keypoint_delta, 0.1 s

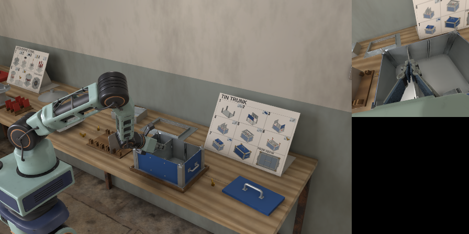R -87 859 1385, 48 57 67, 81 0 -58, 1. Base. Camera 972, -1 45 89, 100 3 0

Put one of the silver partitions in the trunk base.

R500503499487500509513500491 B500500500
